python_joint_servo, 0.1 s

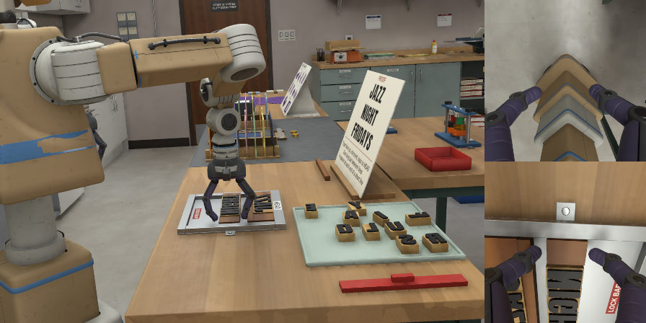R joints 96 23 -118 95 -63 3 26, 399 -213 34, 0 0 -100, -71 71 0, 56, tips 0 -36 146, 0 36 146. L joints 116 46 -122 132 -69 4 -53, 299 300 117, 0 1 -100, 71 -70 0, 56, tips 0 37 146, 0 -36 147. Torso joints 502. Base. Camera -396 -1092 467, 67 70 -25, 71 -70 -6
right.servo_j([1.682, 0.401, -2.059, 1.650, -1.108, 0.045, 0.456])
right.gripper.move(0.056)
right.move_thumb(0.000, -0.036, 0.146)
right.move_index(0.000, 0.036, 0.146)
left.servo_j([2.029, 0.806, -2.135, 2.300, -1.203, 0.061, -0.927])
left.gripper.move(0.056)
left.move_thumb(0.000, 0.037, 0.146)
left.move_index(0.000, -0.036, 0.147)
torso.move(0.502)
base.move(0.000, 0.000, 0.000)

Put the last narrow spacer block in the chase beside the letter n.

right.servo_j([1.724, 0.412, -2.036, 1.679, -1.143, 0.076, 0.472])
right.gripper.move(0.058)
right.move_thumb(0.000, -0.037, 0.146)
left.servo_j([2.029, 0.806, -2.135, 2.301, -1.203, 0.061, -0.926])
left.move_thumb(0.000, 0.036, 0.146)
